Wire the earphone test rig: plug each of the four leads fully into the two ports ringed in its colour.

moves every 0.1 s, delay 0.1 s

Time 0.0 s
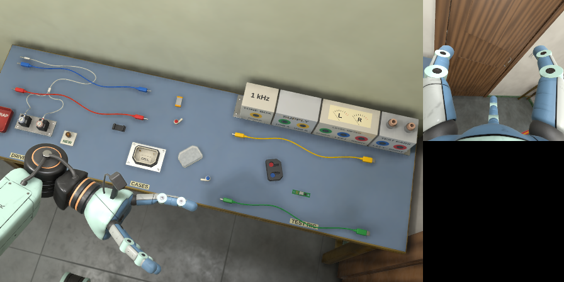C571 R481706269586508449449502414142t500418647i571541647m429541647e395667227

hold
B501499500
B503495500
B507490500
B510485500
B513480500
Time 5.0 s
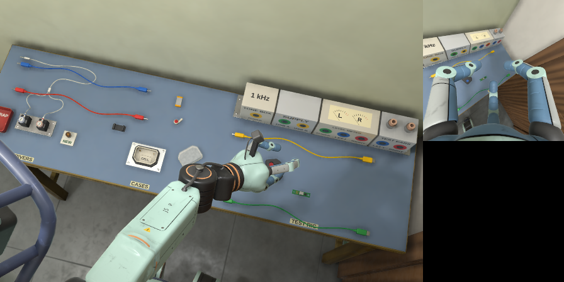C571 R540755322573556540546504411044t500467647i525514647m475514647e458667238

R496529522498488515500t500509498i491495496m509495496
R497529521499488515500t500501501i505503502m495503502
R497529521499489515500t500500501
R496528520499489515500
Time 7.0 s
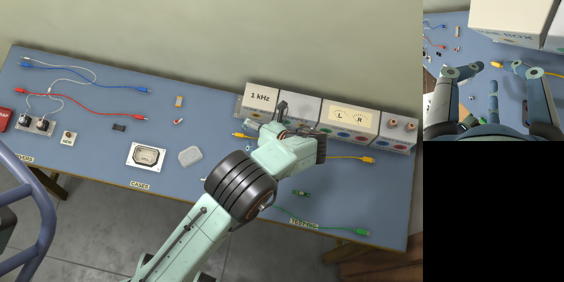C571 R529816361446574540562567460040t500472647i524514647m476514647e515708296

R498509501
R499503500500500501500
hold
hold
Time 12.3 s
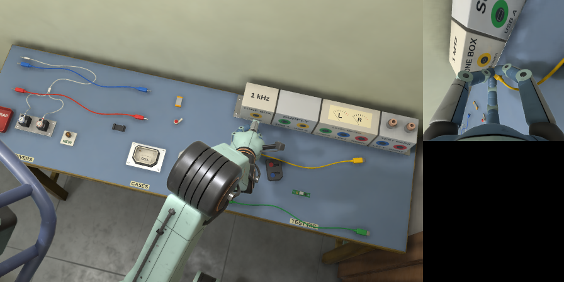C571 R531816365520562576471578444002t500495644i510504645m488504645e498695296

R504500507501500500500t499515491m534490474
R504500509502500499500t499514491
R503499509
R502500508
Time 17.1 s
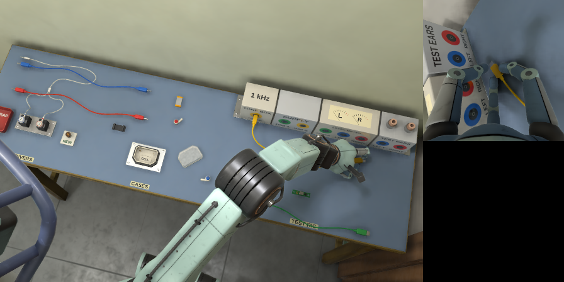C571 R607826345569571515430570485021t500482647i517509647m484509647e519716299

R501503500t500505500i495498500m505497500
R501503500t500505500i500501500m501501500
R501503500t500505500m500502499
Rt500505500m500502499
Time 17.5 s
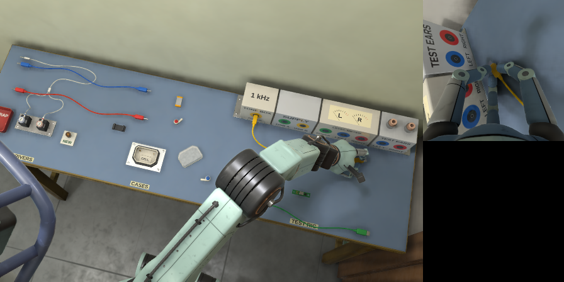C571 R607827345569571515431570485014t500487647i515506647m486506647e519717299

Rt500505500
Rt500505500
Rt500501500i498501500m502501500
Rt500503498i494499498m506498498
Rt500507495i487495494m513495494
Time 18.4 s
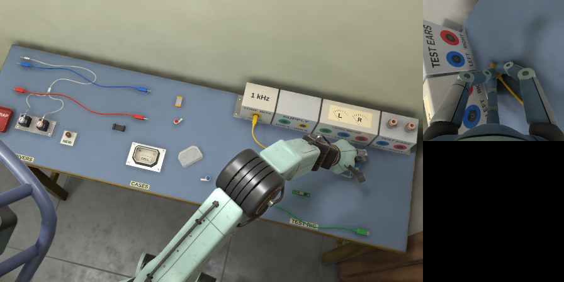C571 R607826345568571515430570484004t500498643i514505646m487505645e519717299

R490466498498488504500i482494490
R487461497498484504500
R484460497499482503500
R481463497500481503500m517494490
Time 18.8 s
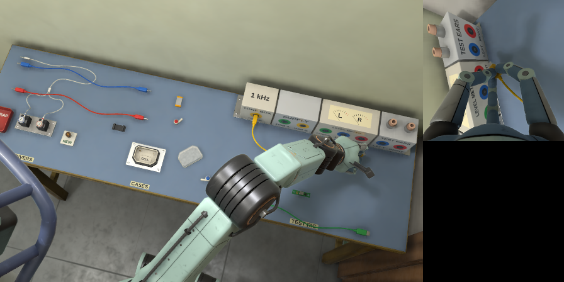C571 R602810344561575527432567469004t500497644i514505645m487504645e514704292

R477469497500481503500i481494490
R473475498500482501500
R469480500501481500500i481495490m518494491
R467487502502481500500
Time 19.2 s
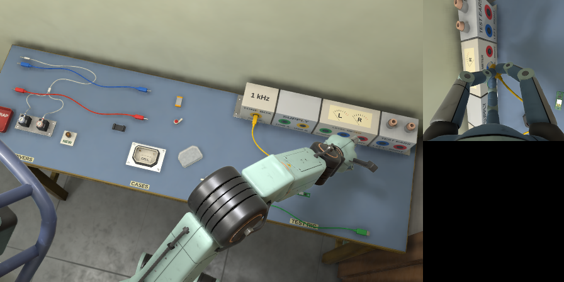C571 R591797344549576542442565451004t500497644i514505645m487504645e507691283

R466495504502481500500
R465503505502481500500t500505497m519494490
R468514507503481501500
R472523509503481501500i481495489m519495489
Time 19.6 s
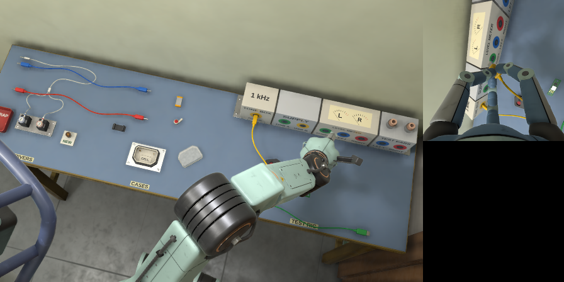C571 R577795346538574556456567441004t500498644i514505646m487505646e502686279

R476531511504481500500
R480534512505482498500
R488532515506484497500i480495489
R495528517506487496500
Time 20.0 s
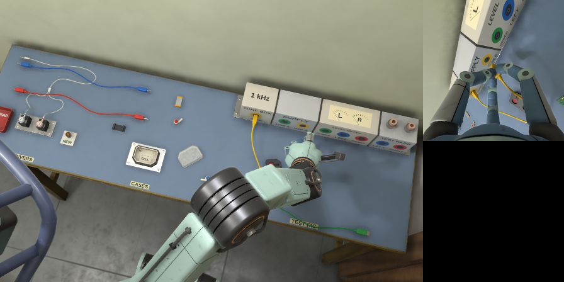C571 R565808352520569570477572435004t500498644i514505645m487505645e508692283

R500521515505491496500
R501514512504495497500t500504497
R501507507502497498500i480496489
hold
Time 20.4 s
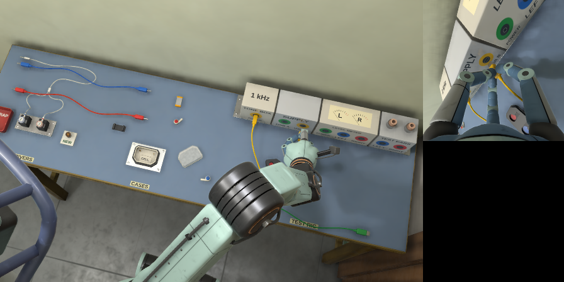C571 R565816358515563576488578438004t500497644i514505645m487505645e516702288

Rt500504498
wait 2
R500499501m519496489
R500498503
R500498503
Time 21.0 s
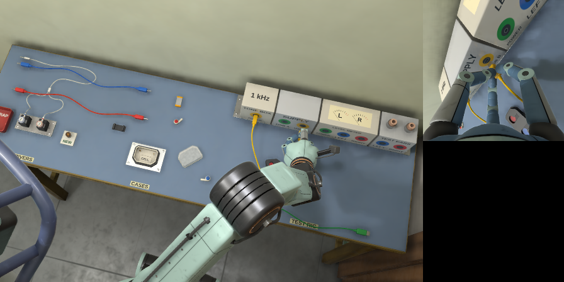C571 R565816359515563576489578438004t500497644i514505645m487505645e516702288

R501499503499500500500t500503498
R502500505
R502500507t500503499
R502500508i479496489
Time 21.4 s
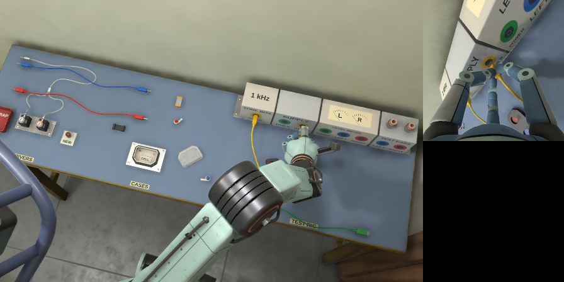C571 R566815360515564576489577437004t500497644i514505645m487505645e516702289

R502500509
R503500512t500502499
R503501513
R502501511t500505497i484490491m517490491
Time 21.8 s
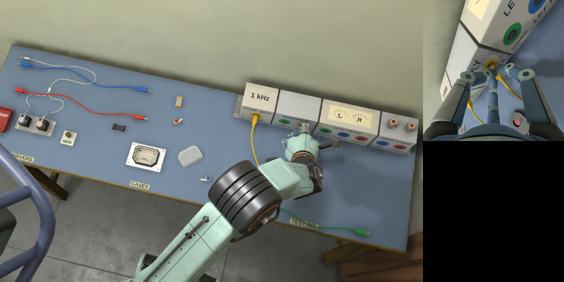C571 R566815363515564575489577437004t500500643i513508645m487507645e516703290

R502501510
Rt500505497i484491491m517491491
Rm517491491
Ri484491491
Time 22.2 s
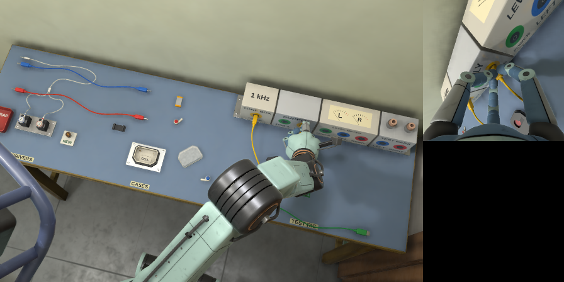C571 R566815364515564575489577437004t500500642i513507645m487507645e516703290

R501502506t500503498i490494495m510494495
R500501502t500501500i498499500m502499500
R499500499t500498500i501501500m499501500
R499499499t500496500i503502500m497502500
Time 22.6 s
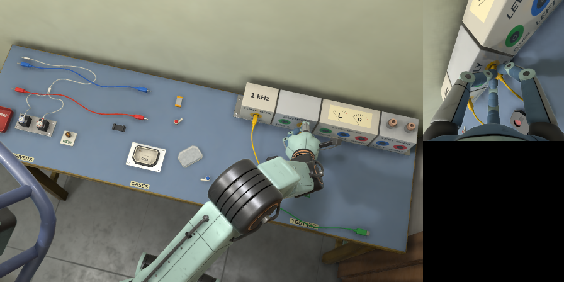C571 R566815363515564576489577437005t500500643i514507646m486507646e516703290

R498495497t500488501i506504500m493504500
R496484493501500500500t500477503i514509500m485509501
R489475491501499500500t500479503m490506501
R473473493499496501500t500485502i506504500m496503500
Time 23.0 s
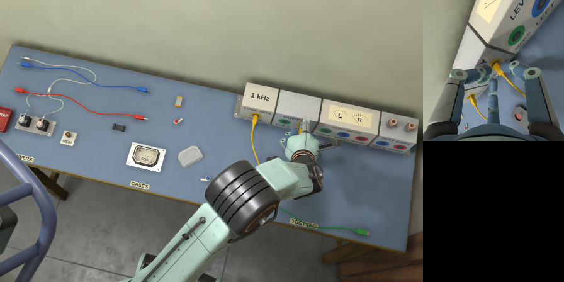C571 R565812362515563576489577438023t500488644i521511646m480511646e514700288

R459478499498493502500i499500500m501500500
R451485504498492503500t500497501
R449492507498490504500
R448496509498489504500
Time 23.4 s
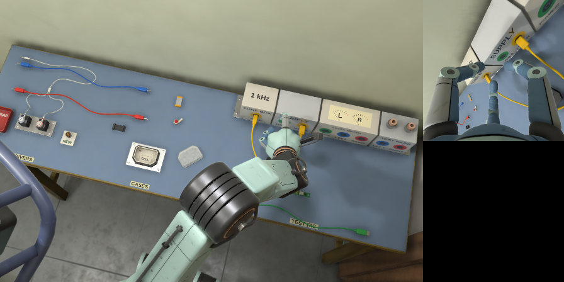C571 R549802361507565576493576435041t500473646i526515646m476514646e504690285

R448498510498489504500
R448498511497488504500
R449499511497488503500
R448500510498488503500
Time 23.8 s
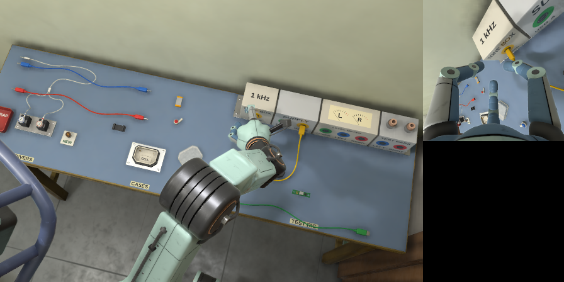C571 R523801366489568572501573432040t500472647i525514646m476514646e496687285

R448500510498487503500
R449499511498487503500
R449500512498487503500
R449501512499486502500
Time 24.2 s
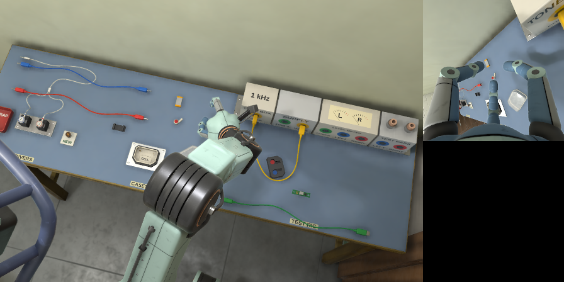C571 R500801370473570567511571430040t500472647i525514646m476514646e489685287

R449501511499486502500
R449501511499487502500
R449501511499487502500
R449501512499486501500
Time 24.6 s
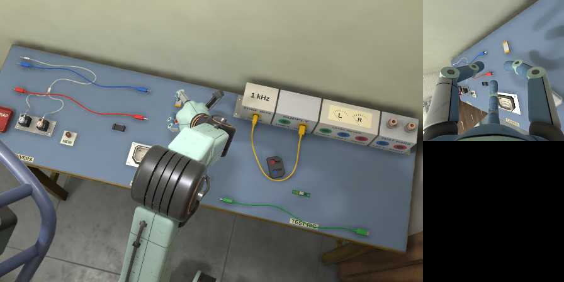C571 R477801375459570558523570432040t500472647i525514646m476514646e483686291

R448501512499486501500
R449501512500486501500
R448501512500486501500
R448501512501487500500
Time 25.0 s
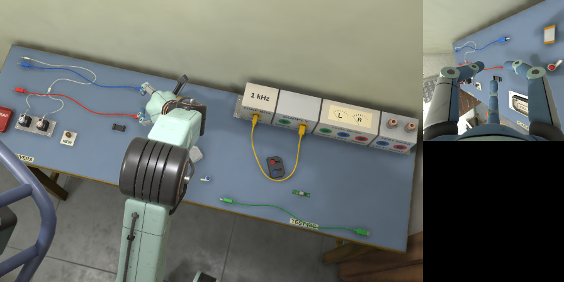C571 R453802380447570548537570438040t500472647i525514646m476514646e477689297

R449502512501487500500
R448502512501487500500
R449502512502488500500
R448502512502488500500
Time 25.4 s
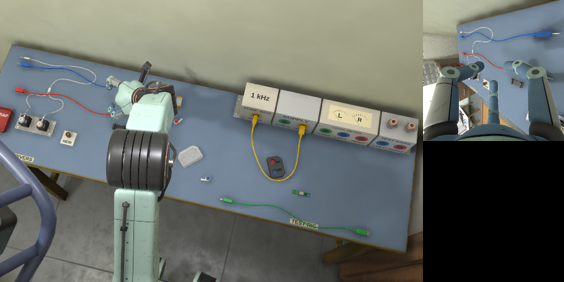C571 R430803384439570537548570447040t500472647i525514646m476514646e470693303

R448502512502488500500
R447503512503489500500
R448503511503489500500
R448504511503489500500
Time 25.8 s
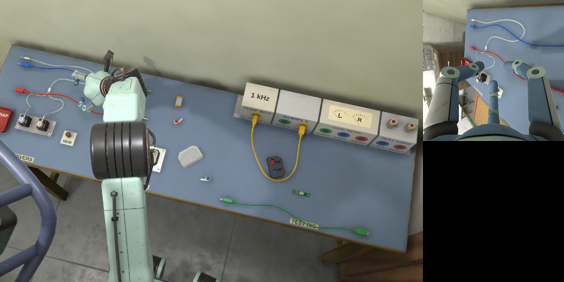C571 R407804389434570528557571459040t500472647i525514646m476514646e460699309

R448505512504490499500
R448505512505491499500
R448506511505491500500
R448509511504491500500
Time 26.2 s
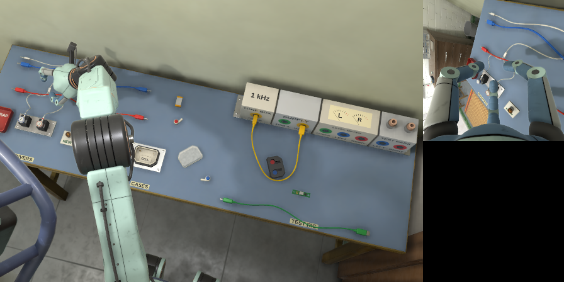C571 R387806393432570522563572471040t500472647i525514646m476514646e450707315

R452514511504492500500
R460520509503494499500
R471524507502496499500
R484523505
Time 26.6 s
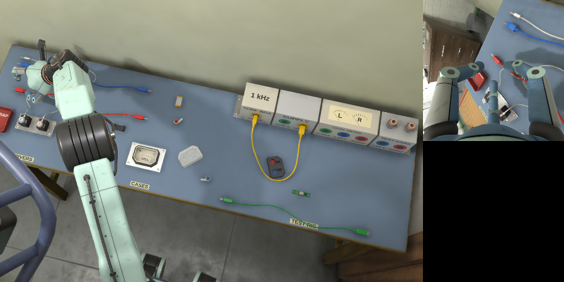C571 R366812398430570517567572482040t500472647i525514646m476514646e438720320

R493518502500500500500
R498509501
hold
hold
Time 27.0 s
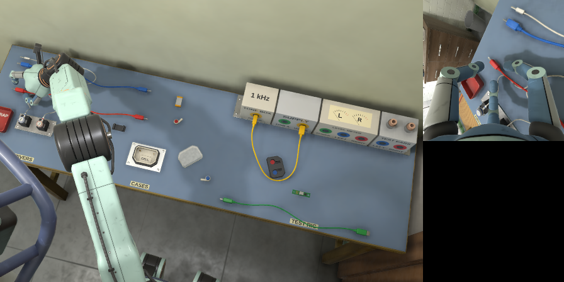C571 R361820399430570516568571484040t500472647i525514646m476514646e435728323

R495503500501500499500t500504500i498499501m502499501
R490507500t500505500i497498501m503498501
R488510500500499499500t500505500i496498500m504498500
R489510501t500505500i495497500m505497500
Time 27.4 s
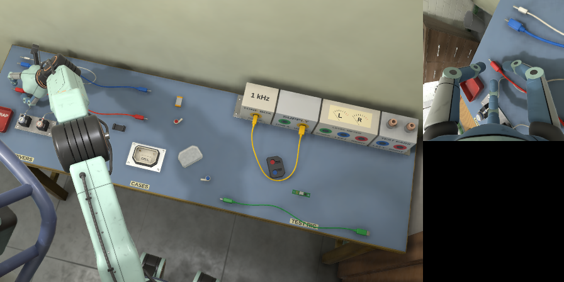C571 R359822399431570516569571484035t500476647i523513647m478513647e433729323

R491509501t500505500i495497500m505497500
R494509500t500505500i496497500m505497500
R496507501t500505500i495497500m505497500
R499505500t500505500i495497500m505497500
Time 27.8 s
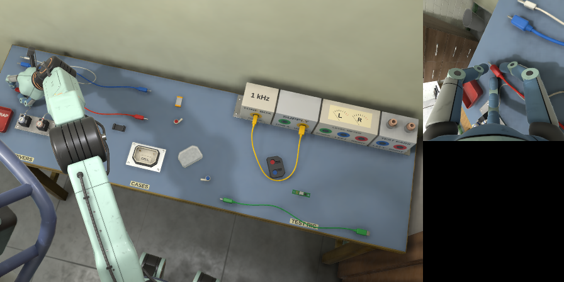C571 R355826399431571515569571485023t500482647i518510647m483510647e431734324

R500503500t500505500i495498500m505498500
R500503500t500505500i495498500m505498500
Rt500505500i495498500m505498500
Rt500505500i499501500m501501500
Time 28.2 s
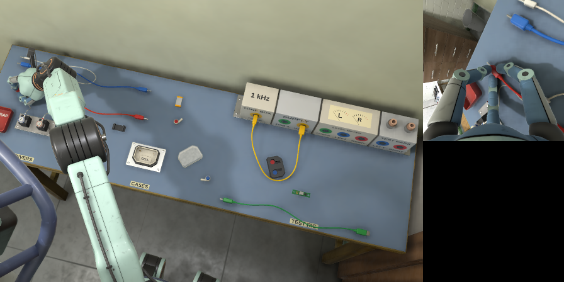C571 R355827399431571516569571485011t500488647i514506647m488505647e431735324

Rt500505500
Rt500505500
Rt500508495i486494493m514494493
R500502500t500516489i475487484m525487484
Rt500514490i477488485m523488485
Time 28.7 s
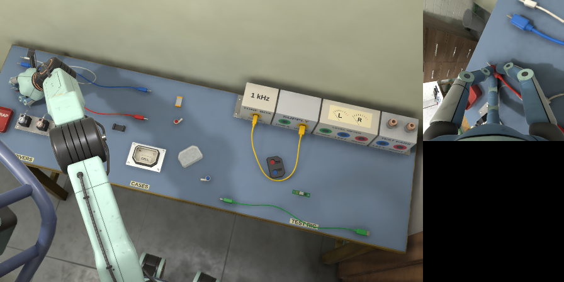C571 R355827399431571516569571485007t500493647i513506647m488505647e431735324

R500499500t500515491i477489486
R501495500t500515491i477490485m523490485
R505485499t500515491i476490484m524490484
R511474497500501500500t500515490i474489483m525489483
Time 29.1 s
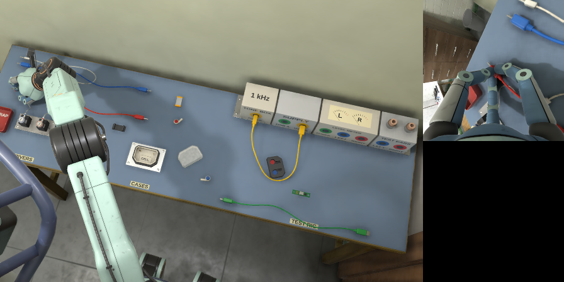C571 R355826399431571516569571485003t500495645i512504646m490503646e431734324

R519463495500502501500t500516490i474489482m526488482
R525458494500503501500i473488481m527488481
R529457493499503500500t500516489i472488480m528488480
R531458492499503500500t500517489i471487479m529487479
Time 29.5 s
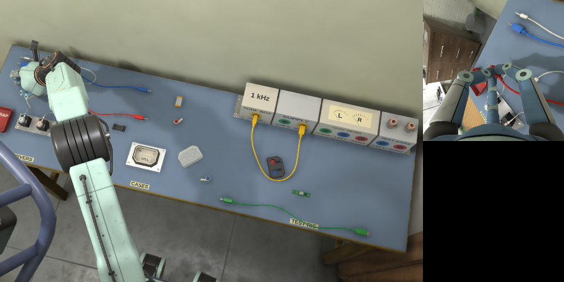C571 R363811397431570518568572483002t500495645i512504646m490503646e436720320

R533458491500504501500t500518488i470487477m530487477
R532459491500504501500i469487477
R533459491500504501500t500518487i468486475m531486475
R533460491501504501500
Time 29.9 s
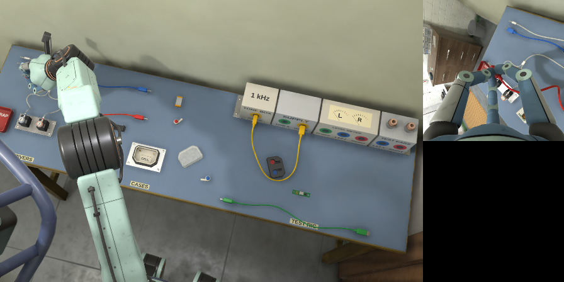C571 R375795394431569522566572479002t500496644i511504646m490503646e446703311

R534460491502505501500
R534459491502505501500
R533460491503505501500
R534460491503505501500t500517489i468487475m532487475
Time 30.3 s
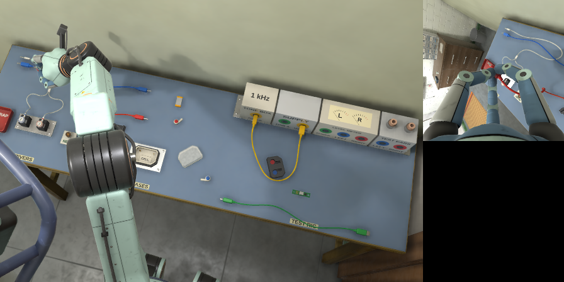C571 R390778391432567528563574476001t500496644i511504646m490503646e455689299

R534462491503505501500
R535463491504506501500
R536463491504507500500
R537464492505507500500
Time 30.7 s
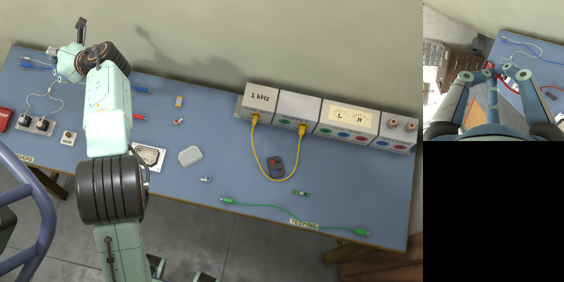C571 R405760387433564538559577475001t500497644i511504646m490504646e462679285

R539466492505507500500
R540467492505508500500t500516489i467487474m533487474
R541468493505508500500
R542470494505508500500
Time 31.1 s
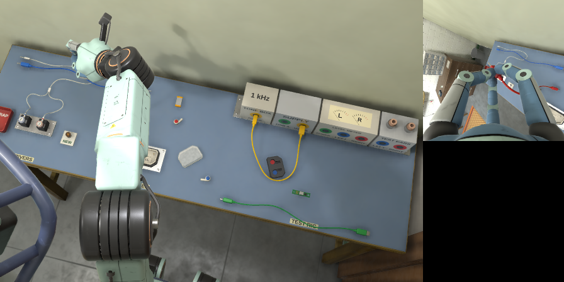C571 R424743383438560551556579475001t500497644i511504646m490504646e467673270

R544471494505509499500
R544472494505510499500
R545475494504510499500
R546476494504511498500
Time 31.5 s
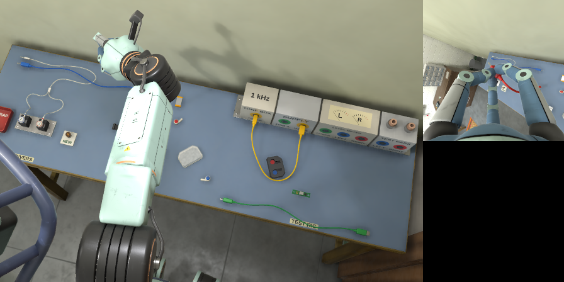C571 R443730381446556564553581474001t500497644i511504646m490504646e468669258

R546478495504511498500t500515490i466488473m534488473
R547480496504511498500
R548481497504511498500
R548483497504511498500i467488475m533488475
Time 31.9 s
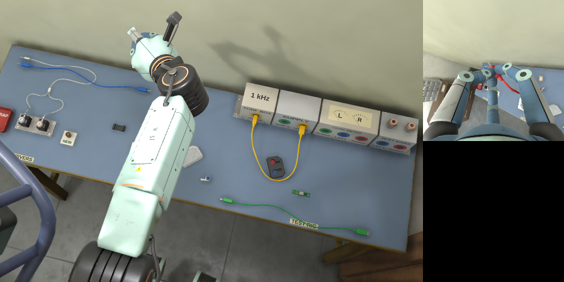C571 R464720379459552575550582470001t500497644i511504646m490504646e466668250

R548485497503511497500
R549486497503511497500
R550487498503511498500t500514491i466488473m534488473
R551489498502511498500
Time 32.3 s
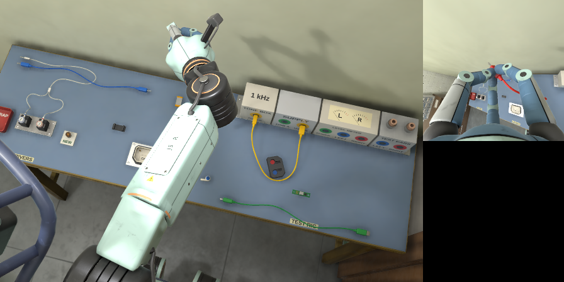C571 R486712378473549583547582467001t500497644i511504646m490504646e465668249

R551491498501510498500
R551493497501510498500i466488474m534488474
R551495497502510498500
R552496496501510498500
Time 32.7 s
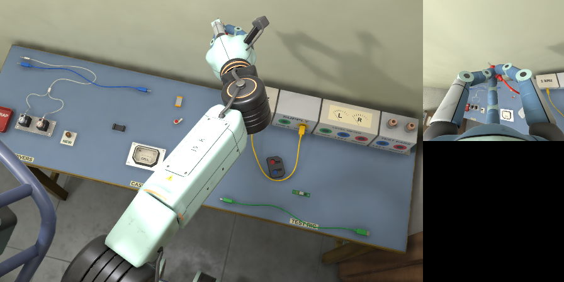C571 R509708377487548587544581462001t500497644i511504646m490504646e466668252

R551499495500510499500t500513492
R551501494501509499500
R551504493500509499500
R551506492500509500500
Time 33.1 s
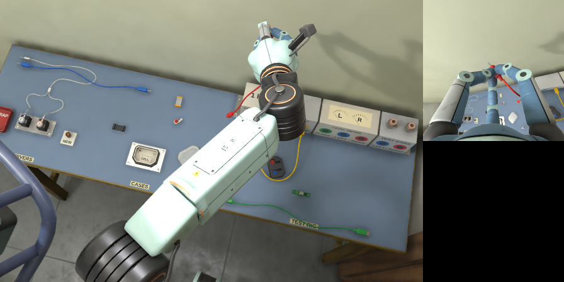C571 R532707374500547588540581457001t500496644i511504646m490504646e471670257

R550509491500509501500m534489473
R550512490499508501500
R549515489499508501500t500512493i466489474
R548518488499508501500
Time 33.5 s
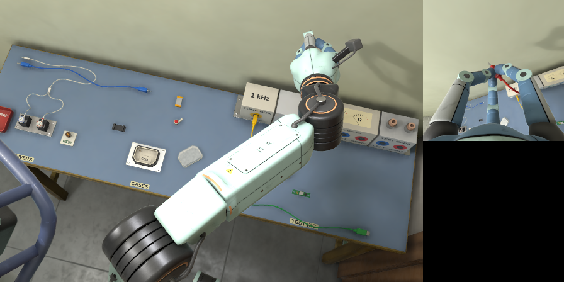C571 R554711371510548587533581452001t500496644i511504646m490504646e479672263

R546522487498507502500
R544525486498507503500
R542527486498506503500
R540530485498506504500
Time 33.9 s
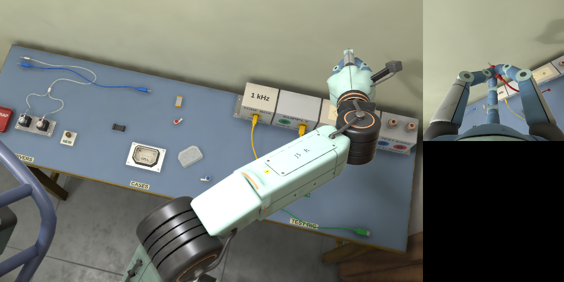C571 R575721365518550585525581447001t500496644i511505646m490504646e490676267

R538532484499506504500i465489473
R537533484499506504500t500511493
R536534484498505504500m535489473
R535536484498505504500
